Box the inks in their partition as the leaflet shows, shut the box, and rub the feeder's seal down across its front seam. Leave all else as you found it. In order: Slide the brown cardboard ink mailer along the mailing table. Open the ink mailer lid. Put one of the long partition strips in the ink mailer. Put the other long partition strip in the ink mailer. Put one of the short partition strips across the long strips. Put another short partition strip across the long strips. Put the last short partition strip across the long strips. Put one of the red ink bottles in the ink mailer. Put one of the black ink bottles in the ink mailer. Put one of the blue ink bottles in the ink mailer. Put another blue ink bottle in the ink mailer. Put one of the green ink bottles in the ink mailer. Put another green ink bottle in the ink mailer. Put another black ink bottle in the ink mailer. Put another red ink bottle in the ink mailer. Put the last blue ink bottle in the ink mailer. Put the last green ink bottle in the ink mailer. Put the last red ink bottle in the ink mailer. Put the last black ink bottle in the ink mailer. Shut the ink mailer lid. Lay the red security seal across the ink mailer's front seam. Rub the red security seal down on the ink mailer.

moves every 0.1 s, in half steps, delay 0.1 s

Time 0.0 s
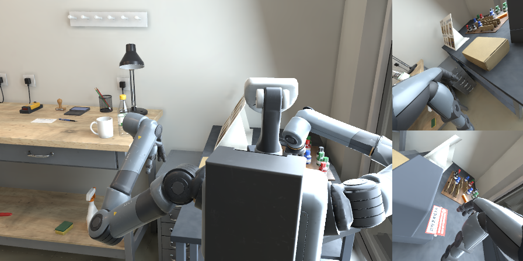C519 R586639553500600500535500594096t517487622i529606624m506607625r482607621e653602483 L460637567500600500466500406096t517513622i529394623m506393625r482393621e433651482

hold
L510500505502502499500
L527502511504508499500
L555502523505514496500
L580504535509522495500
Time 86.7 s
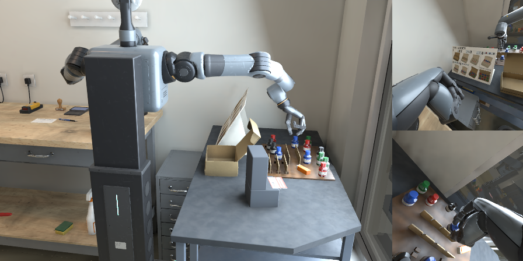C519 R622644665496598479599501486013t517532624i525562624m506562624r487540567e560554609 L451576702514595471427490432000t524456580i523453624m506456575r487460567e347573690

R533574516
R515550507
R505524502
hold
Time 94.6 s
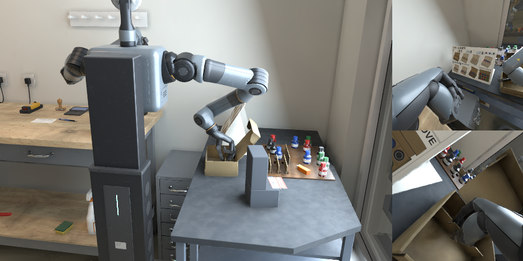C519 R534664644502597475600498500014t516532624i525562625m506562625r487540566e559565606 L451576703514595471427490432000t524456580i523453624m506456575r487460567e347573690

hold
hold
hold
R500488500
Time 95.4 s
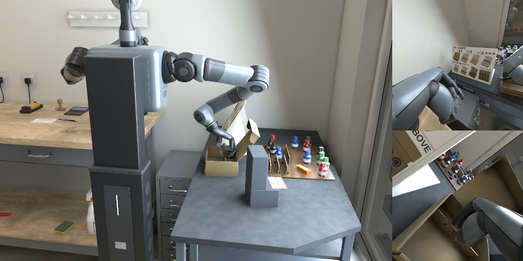C519 R535654644502597476600498500014t516532624i525562625m506562624r487540567e560558605 L451576703514595471427490432000t524456580i523453624m506456575r487460567e347573690

R523398530
R532388542498502501500
R538386546498502501500
R543386549500504500500
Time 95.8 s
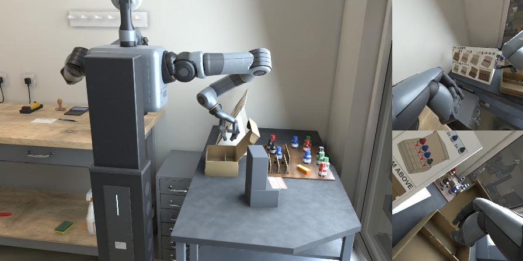C519 R540634651502597475600498499014t516532624i525562625m506562624r487540567e559538604 L451576703514595471427490432000t524456580i523453624m506456575r487460567e347573690

R549388548
R560398551501504502500
R576410552501504502500
R596434549502504499500
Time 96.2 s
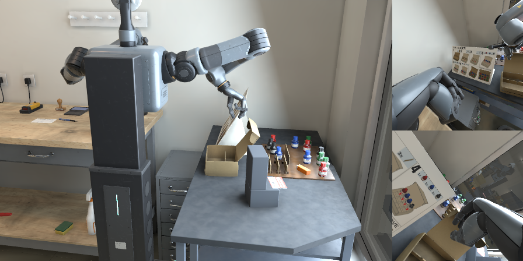C519 R551611662500597476600499496014t516532624i525562625m506562624r487540567e554522601 L451576702514595471427490432000t524456580i523453624m506456575r487460567e347573690

R612458547502506499500
R620488540503506501500
R623516530503506501500
R619548517502506499500
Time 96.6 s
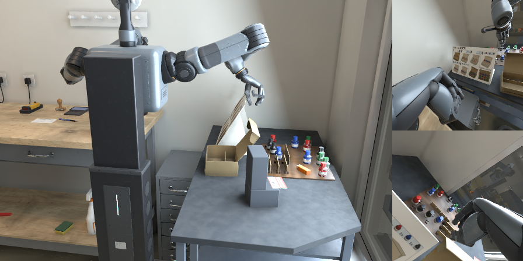C519 R579604672498597477600500491014t516532624i525562625m506562624r487540567e556525602 L451576703514595471427490432000t524456580i523453624m506456575r487460567e347573690

R608572506501504497500
R592594495501504497500
R578608485
R565616481502502499500
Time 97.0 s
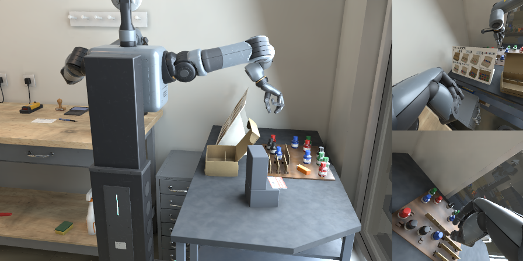C519 R597619673497597478599500488014t516532624i525562625m506562624r487540567e559538606 L451576703514595471427490432000t524456580i523453624m506456575r487460567e347573690

R558618477502502499500
R554616479
R546608479501502497500
R529586486
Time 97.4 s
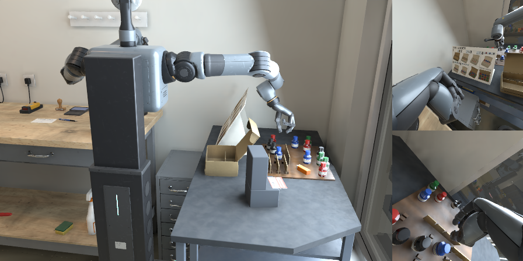C519 R611643669496598478599501487014t516532624i525562625m506562624r487540567e560553609 L451576703514595471427490432000t524456580i523453624m506456575r487460567e347573690

R512560492
R501530497
R497510499
hold
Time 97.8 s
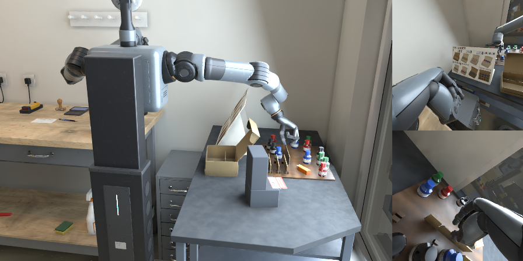C519 R614654667497598479599500486014t516532624i525562625m506562624r487540567e560559611 L451576703514595471427490432000t524456580i523453624m506456575r487460567e347573690

hold
hold
R500520500
R501536502
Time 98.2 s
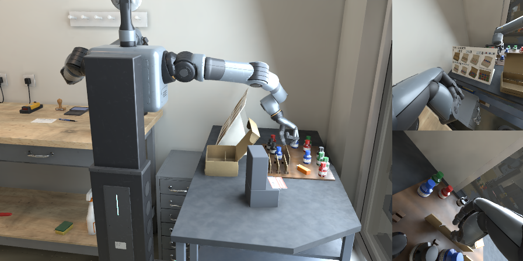C519 R614655667497598479599500486014t516532624i525562625m506562624r487540567e560560611 L451576703514595471427490432000t524456580i523453624m506456575r487460567e347573690

R499540503502498499500
R501532502t500504499i500496499m500498500
R500520500500500500500t500507499i499494499m500496500
Rt500506500m500496500
